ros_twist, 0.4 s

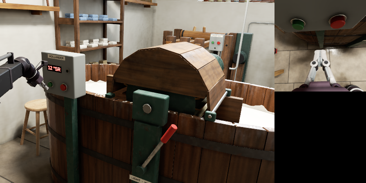R 244 833 927, 48 48 -74, 71 -71 0, 0. Camera 340 -489 1310, 28 91 -29, 96 -28 5

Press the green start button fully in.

twist: {linear: {x: -0.023, y: 0.122, z: -0.006}, angular: {x: -0.01, y: 0.02, z: 0.00}}
gripper: {position: 0.000}
